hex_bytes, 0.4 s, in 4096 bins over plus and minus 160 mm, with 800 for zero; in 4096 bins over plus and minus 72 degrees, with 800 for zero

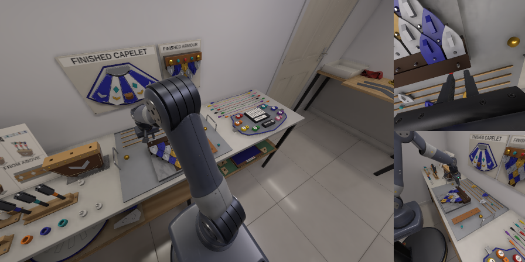R -265 568 494, -13 97 23, -88 0 -47, 21. Base. Camera 675, 0 72 70, 100 0 0

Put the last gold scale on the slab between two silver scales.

3F87AEA3E802845802CE0800800800
